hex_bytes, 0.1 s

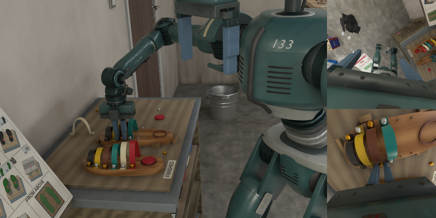R -185 552 1134, 0 100 0, 98 0 -18, 14. L 61 162 603, 0 100 0, -50 0 87, 110. Base. Camera 605, -3 38 93, 100 7 0

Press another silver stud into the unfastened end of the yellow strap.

81B80074D800800800C60800800800800800800000800800800
